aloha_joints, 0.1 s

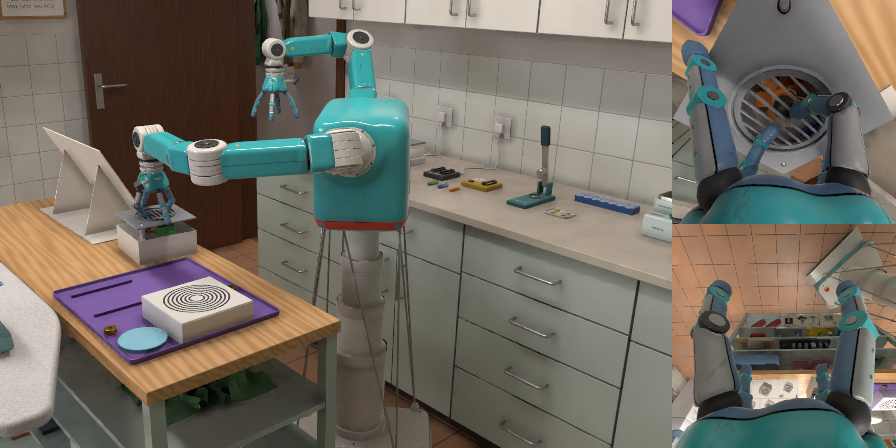R joints -1 127 15 113 -52 86 117, 326 -419 288, 0 0 -100, 0 100 0, 126, tips 0 -73 123, 72 0 123, 0 72 123, -72 0 123. L joints 82 32 -66 66 -96 93 90, 562 143 101, -1 0 -100, 75 66 0, 21, tips 0 17 111, 89 0 115, 0 -17 111, -88 0 115. Torso joints 454. Base. Camera -89 1948 710, 8 -94 -32, -100 -9 1
[1.423, 0.560, -1.150, 1.148, -1.675, 1.625, 1.565, 0.17, 0.000, 0.017, 0.111, 0.089, 0.000, 0.115, 0.000, -0.017, 0.111, -0.088, 0.000, 0.115, -0.011, 2.209, 0.263, 1.966, -0.901, 1.506, 2.036, 1.00, 0.000, -0.073, 0.123, 0.072, 0.000, 0.123, 0.000, 0.072, 0.123, -0.072, 0.000, 0.123, 0.454, 0.000, 0.000, 0.000]

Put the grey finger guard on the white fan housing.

[1.415, 0.560, -1.153, 1.151, -1.680, 1.617, 1.567, 0.05, 0.000, 0.007, 0.104, 0.085, 0.000, 0.118, 0.000, -0.001, 0.099, -0.082, 0.000, 0.119, -0.010, 2.207, 0.262, 1.966, -0.902, 1.507, 2.036, 1.00, 0.000, -0.073, 0.123, 0.072, 0.000, 0.123, 0.000, 0.072, 0.123, -0.072, 0.000, 0.123, 0.454, 0.000, 0.000, 0.001]
